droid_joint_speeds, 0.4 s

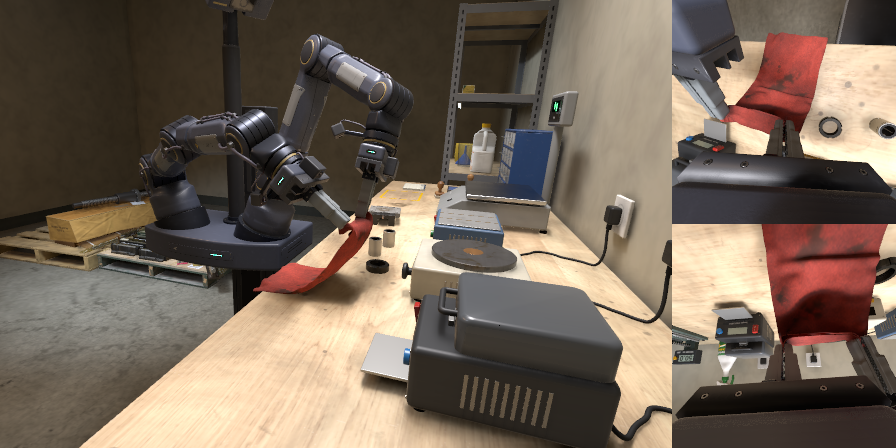R joints -54 87 17 15 0 49 -38, 435 495 155, 7 80 -60, -100 6 -4, 2. L joints 53 0 3 94 7 65 36, 330 507 147, 31 -13 -94, -95 -4 -30, 3. Torso joints 496. Camera 1036 672 321, -92 -28 -27, -30 95 3

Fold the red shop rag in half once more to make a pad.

[0.00, -0.13, -0.01, 0.03, -0.01, 0.10, 0.04, 0.99, -0.06, -0.12, 0.04, -0.10, -0.04, 0.20, 0.13, 0.98, 0.000]
